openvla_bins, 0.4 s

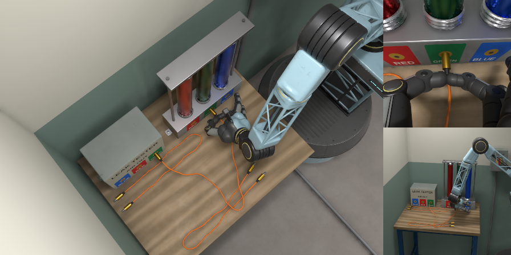R 95 -39 1481, -41 -37 83, 82 -54 17, 0, tips 0 -11 155, 30 107 170, 0 7 156, -30 107 170. Base. Camera 1448, 0 -29 -96

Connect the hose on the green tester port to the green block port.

137 139 125 128 128 127 0 128 126 129 128 132 125 128 131 129 128 133 124 128 128 127
